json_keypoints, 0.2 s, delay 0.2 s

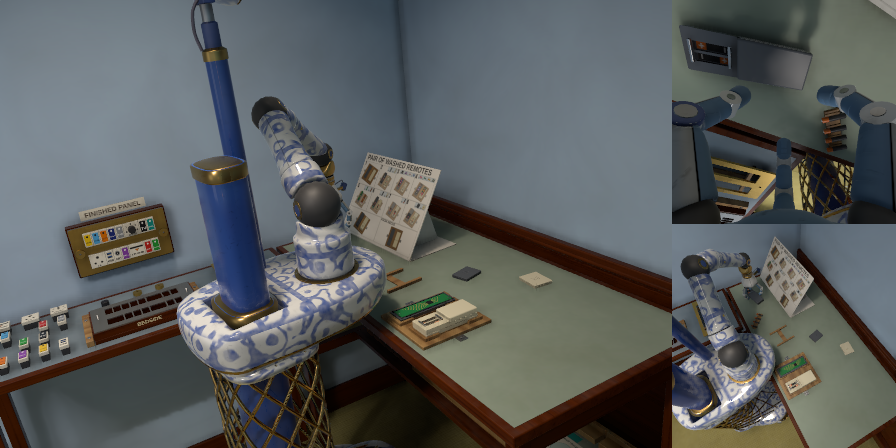R 340 420 98, 0 -1 -100, -17 -98 1, 74, tips 0 -45 146, 39 22 146, -39 22 147. Base. Camera -574 -1138 760, 48 81 -34, 83 -55 -13
{"arm": {"points": [339.2, 421.4, 218.5, 347.8, 466.1, 98.0, 331.5, 373.9, 99.0], "thumb": [0.0, -45.1, 146.4], "index": [39.0, 22.5, 146.3], "middle": [-38.5, 22.2, 146.6]}, "base": [0.0, 0.0, 0.000]}

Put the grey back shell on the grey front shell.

{"arm": {"points": [342.2, 516.2, 195.8, 337.4, 563.1, 75.8, 347.1, 469.6, 75.8], "thumb": [0.0, -45.2, 146.4], "index": [39.3, 22.5, 146.4], "middle": [-38.4, 22.8, 146.6]}, "base": [-0.1, 0.0, 0.000]}
